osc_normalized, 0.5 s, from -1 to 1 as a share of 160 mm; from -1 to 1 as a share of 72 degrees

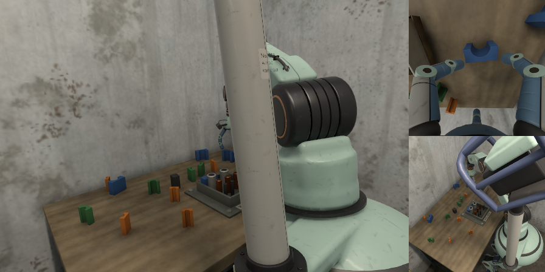R 534 -360 64, -1 0 -100, 88 -48 -1, 118, tips 0 -34 145, 49 28 146, -96 55 128. Base. Camera -265 431 397, 77 -59 -24, -62 -78 -6

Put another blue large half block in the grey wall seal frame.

[0.003, -0.002, -0.087, 0.000, 0.000, 0.004, -0.65, 0.000, 0.000, 0.000, 0.000, 0.000, 0.000, 0.000, 0.000, 0.000, 0.000, 0.000, 0.000]
